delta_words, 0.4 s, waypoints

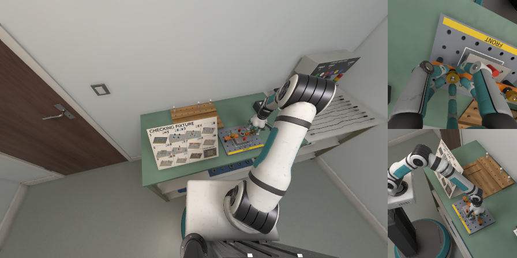R 432 769 546, 0 100 0, -95 0 32, 34, tips 0 -25 146, 24 -8 146, 15 20 146, -14 21 146, -24 -7 146. Base. Camera 861, 0 81 59, 100 0 0

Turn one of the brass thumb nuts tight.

R down 1 ccw 49 close 1t500500500i500500500m500500500r500499500l500500500 B500500500
